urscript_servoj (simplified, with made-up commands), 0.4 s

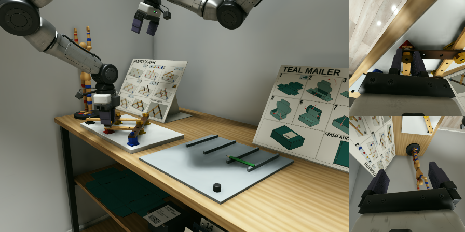R joints 53 -17 -57 73 39 -90 10, 494 237 396, 15 35 -93, -85 53 6, 94. L joints 4 57 -54 101 41 -59 -63, 283 366 66, 0 0 -100, 96 -28 0, 24. Torso joints 543. Camera -702 146 336, 97 -3 -25, -3 -100 -1
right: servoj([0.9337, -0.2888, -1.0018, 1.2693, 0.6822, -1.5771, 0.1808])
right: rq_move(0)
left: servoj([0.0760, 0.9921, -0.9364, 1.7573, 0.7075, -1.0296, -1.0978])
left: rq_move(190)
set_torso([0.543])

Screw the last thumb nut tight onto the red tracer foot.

left: servoj([0.1724, 1.0220, -1.0776, 1.7542, 0.7221, -0.9841, -1.5849])
left: rq_move(255)
